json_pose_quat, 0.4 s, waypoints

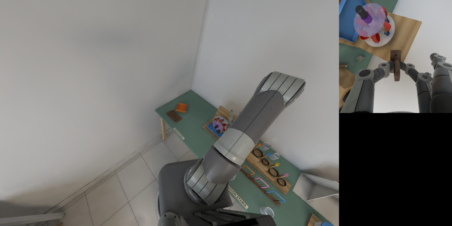R 410 -413 256, 72 -59 -36, 44 -2 90, 7, tips 0 -14 174, 30 98 175, 0 16 178, -30 95 175. Base. Camera 14 146 998, 61 -9 -79, -14 -99 0
{"arm": {"position": [0.410, -0.413, 0.256], "rotation": [0.538, 0.692, 0.450, 0.171], "gripper": 0.007, "thumb": [0.000, -0.014, 0.174], "index": [0.030, 0.098, 0.175], "middle": [0.000, 0.016, 0.178], "ring": [-0.030, 0.095, 0.175]}, "base": [0.000, 0.000, 0.000]}

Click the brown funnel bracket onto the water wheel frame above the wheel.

{"arm": {"position": [0.430, -0.369, 0.239], "rotation": [0.666, 0.688, 0.232, 0.172], "gripper": 0.000, "thumb": [0.000, 0.015, 0.158], "middle": [0.000, -0.033, 0.145], "ring": [-0.030, 0.095, 0.176]}}
